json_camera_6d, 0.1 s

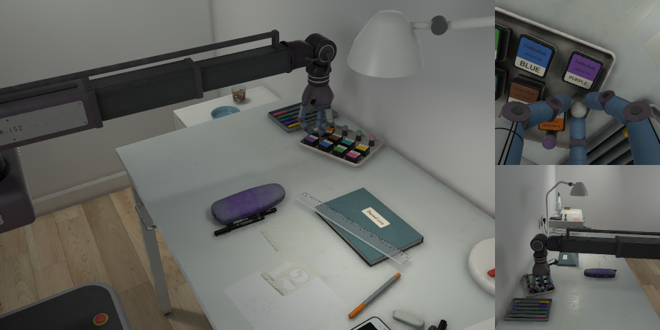R 204 -107 1452, 5 82 57, -63 -42 66, 18, tips 0 -16 146, 16 8 147, -14 9 146. Camera 784, -5 -82 -57
{"arm": {"position": [0.204, -0.107, 1.452], "rotation": [-0.775, 0.393, -0.496, -0.630, -0.416, 0.655], "gripper": 0.018, "thumb": [0.000, -0.016, 0.146], "index": [0.016, 0.008, 0.147], "middle": [-0.014, 0.009, 0.146]}}

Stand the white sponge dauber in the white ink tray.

{"arm": {"position": [0.204, -0.107, 1.451], "rotation": [-0.775, 0.393, -0.496, -0.630, -0.416, 0.655], "gripper": 0.024, "thumb": [0.000, -0.020, 0.146], "index": [0.018, 0.009, 0.147], "middle": [-0.017, 0.010, 0.146]}}
